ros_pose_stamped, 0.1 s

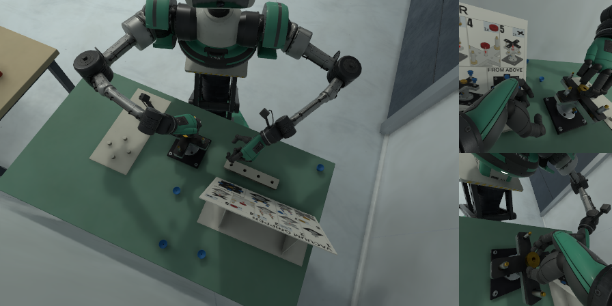R 425 -81 153, 1 0 -100, -56 83 0, 33, tips 15 23 124, 24 71 125, 6 71 126, -10 40 66, -21 39 59. L 460 81 125, -25 -73 -64, -95 32 0, 24, tips 16 -20 107, 17 -74 107, 7 -44 74, -9 -40 66, -21 -39 59. Base. Camera 839 39 1004, -38 5 -92, -6 100 8
right_pose: {position: {x: 0.4250, y: -0.0808, z: 0.1530}, orientation: {x: -0.292, y: 0.956, z: 0.000, w: 0.003}}
right_gripper: {position: 0.0325}
right_thumb: {thumb_x: 0.0148, thumb_y: 0.0232, thumb_z: 0.1242}
right_index: {index_x: 0.0240, index_y: 0.0707, index_z: 0.1252}
right_middle: {middle_x: 0.0063, middle_y: 0.0707, middle_z: 0.1257}
right_ring: {ring_x: -0.0096, ring_y: 0.0403, ring_z: 0.0663}
right_little: {little_x: -0.0211, little_y: 0.0387, little_z: 0.0594}
left_pose: {position: {x: 0.4596, y: 0.0811, z: 0.1251}, orientation: {x: 0.529, y: -0.736, z: 0.246, w: 0.344}}
left_gripper: {position: 0.0240}
left_thumb: {thumb_x: 0.0161, thumb_y: -0.0198, thumb_z: 0.1066}
left_index: {index_x: 0.0166, index_y: -0.0738, index_z: 0.1072}
left_middle: {middle_x: 0.0065, middle_y: -0.0438, middle_z: 0.0739}
left_ring: {ring_x: -0.0095, ring_y: -0.0400, ring_z: 0.0661}
left_little: {little_x: -0.0210, little_y: -0.0392, little_z: 0.0594}
base: {forward: 0.0000, left: 0.0000, turn_left: 0.000}

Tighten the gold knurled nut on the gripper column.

right_pose: {position: {x: 0.4252, y: -0.0808, z: 0.1536}, orientation: {x: -0.383, y: 0.924, z: -0.001, w: -0.001}}
right_gripper: {position: 0.0161}
right_thumb: {thumb_x: 0.0148, thumb_y: 0.0272, thumb_z: 0.1242}
right_index: {index_x: 0.0240, index_y: 0.0667, index_z: 0.1252}
right_middle: {middle_x: 0.0063, middle_y: 0.0707, middle_z: 0.1247}
right_ring: {ring_x: -0.0096, ring_y: 0.0404, ring_z: 0.0665}
right_little: {little_x: -0.0215, little_y: 0.0395, little_z: 0.0589}
left_pose: {position: {x: 0.4594, y: 0.0813, z: 0.1254}, orientation: {x: 0.528, y: -0.736, z: 0.247, w: 0.344}}
left_thumb: {thumb_x: 0.0168, thumb_y: -0.0190, thumb_z: 0.1063}
left_middle: {middle_x: 0.0065, middle_y: -0.0439, middle_z: 0.0737}
left_ring: {ring_x: -0.0095, ring_y: -0.0403, ring_z: 0.0652}
left_little: {little_x: -0.0208, little_y: -0.0392, little_z: 0.0595}
base: {forward: 0.0000, left: -0.0001, turn_left: 0.000}
